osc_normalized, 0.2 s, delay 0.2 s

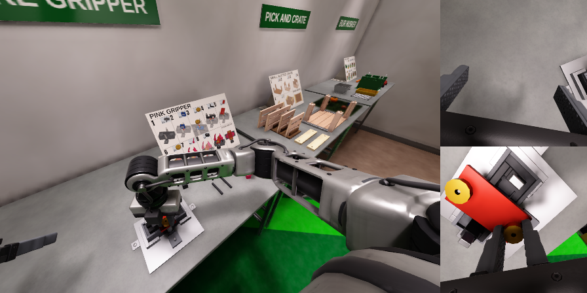R 374 19 82, 0 0 -100, -37 -93 0, 22. L 410 296 175, 55 -20 -81, -34 -94 0, 110. Base. Camera 118 -37 524, 71 -34 -61, -43 -90 0

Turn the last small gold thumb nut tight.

[0.000, 0.000, 0.000, -0.009, 0.005, -0.652, 0.72, 0.000, 0.000, 0.000, 0.000, 0.000, 0.000, -1.00, 0.000, 0.000, 0.000]
